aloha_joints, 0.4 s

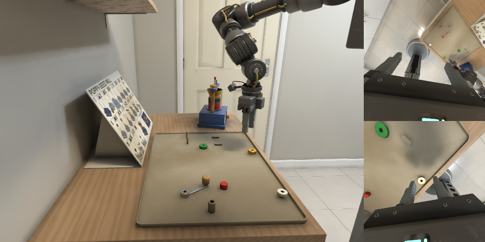R joints 51 70 -92 133 -67 -35 32, 254 -388 959, 0 0 -100, -92 -39 0, 44. L joints 154 -13 -132 87 -26 64 -156, 455 -49 1432, 0 0 -100, 0 -100 0, 110. Torso joints 936. Base. Camera 876 193 1275, -48 -81 -34, -86 51 -1
[2.683, -0.221, -2.307, 1.518, -0.462, 1.114, -2.722, 1.00, 0.891, 1.227, -1.613, 2.317, -1.170, -0.615, 0.566, 0.40, 0.936, 0.000, 0.000, 0.000]

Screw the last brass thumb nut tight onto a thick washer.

[2.683, -0.220, -2.307, 1.518, -0.462, 1.113, -2.722, 1.00, 0.844, 1.100, -1.625, 2.263, -1.178, -0.688, 0.137, 0.40, 0.936, 0.000, 0.000, 0.000]
